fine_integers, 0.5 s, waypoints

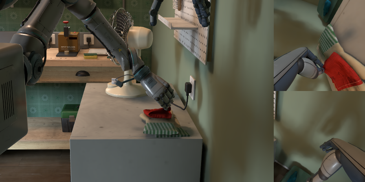R 505 145 425, 0 0 -100, 97 25 0, 93, tips 15 -10 122, 21 103 119, 4 105 123, -13 105 119, -28 101 98. L 425 602 71, 44 51 -74, -62 77 16, 0, tips 15 -43 123, 21 -56 121, 4 -49 124, -13 -48 119, -27 -50 106. Camera 592 -723 501, -20 94 -27, 98 21 2
50452,14489,42472,-19219,-24844,-16,9310,1483,-972,12204,2128,10338,11906,394,10507,12291,-1256,10536,11947,-2838,10149,9843,42494,60180,7139,-7480,23484,4946,0,1547,-4257,12340,2109,-5600,12138,392,-4900,12388,-1298,-4810,11932,-2747,-5005,10571

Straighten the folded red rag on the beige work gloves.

50409,14520,42414,-19225,-24849,-20,9310,1481,-970,12204,2128,10337,11907,393,10506,12291,-1256,10535,11947,-2838,10148,9843,40830,59081,9741,-7636,22202,5895,0,1544,-4742,12179,2082,-5191,12024,402,-4658,12248,-1297,-4878,11929,-2742,-4982,10562
